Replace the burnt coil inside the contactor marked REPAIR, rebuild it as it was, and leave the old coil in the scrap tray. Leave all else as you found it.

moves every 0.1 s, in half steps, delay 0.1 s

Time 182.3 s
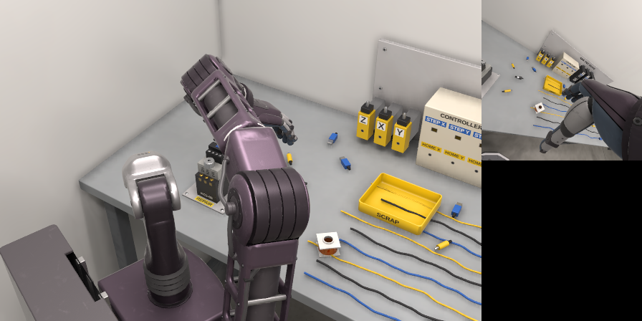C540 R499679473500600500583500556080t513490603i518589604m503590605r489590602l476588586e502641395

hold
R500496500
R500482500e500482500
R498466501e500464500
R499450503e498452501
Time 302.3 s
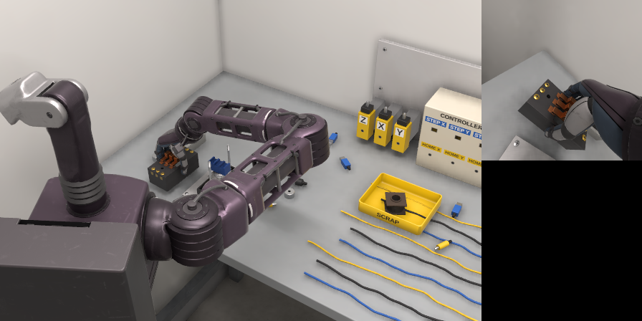C540 R448748548500600500420500560053t514506605i518572605m503572605r489572602l477572592e521696498

R509384495500498500500
R527384491
R548396486500498500500
R572416481
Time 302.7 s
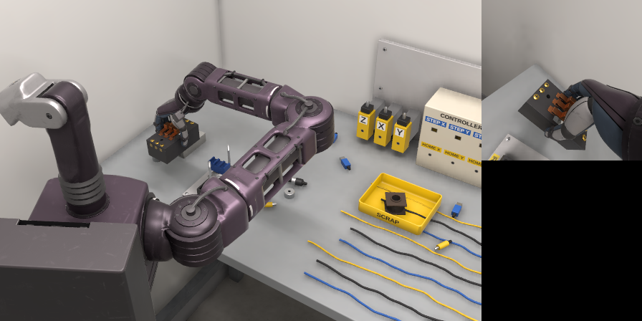C540 R453724546500600500419500559053t514506605i518572605m503572605r490572602l477572592e525684493

R592442475
R600476473e557502435
R594514476499498498500t499523497i500488499m501492499r500496500l500499500e552516438
R570548481e539528452
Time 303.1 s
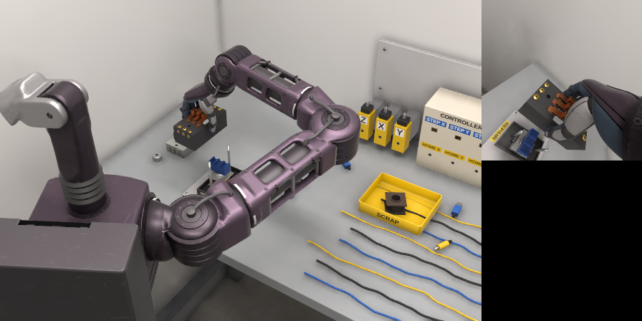C540 R471718541500600500419500558053t514506605i518572605m503572605r489572602l477572592e535684481

R535572489e523536473
R508570498e510528490
R497554499
R497530499
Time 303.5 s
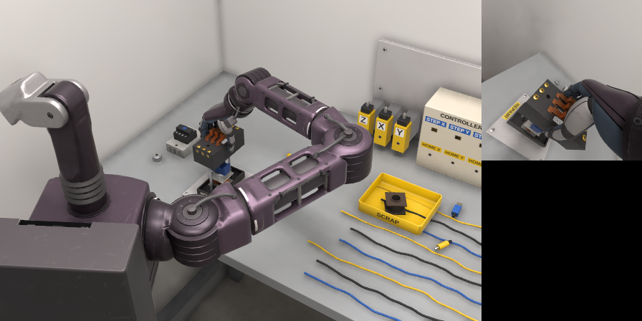C540 R476730540500600500419500558053t514506605i518572605m504572605r489571602l478571592e538688477

Rt498524496l500498500
R499502498
hold
hold
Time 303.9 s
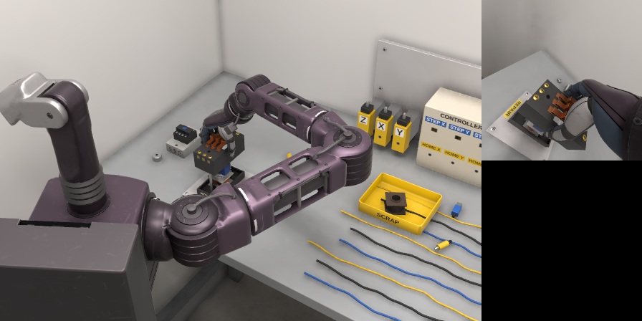C540 R476733540500600500419501558053t513506605i518571605m504572605r489571602l478571591e538690477

hold
R495502499498496501500
R495506499497494499500
R495508499497494499500
R496508498
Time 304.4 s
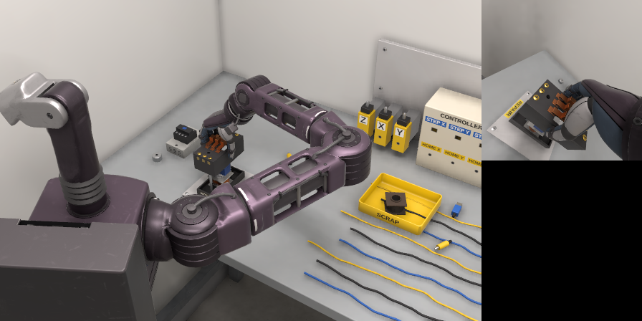C540 R476734540501600498417501556053t513506604i518571605m504572605r489571602l478571591e538691478

R496508498
R497510499
R497510499
R497510499
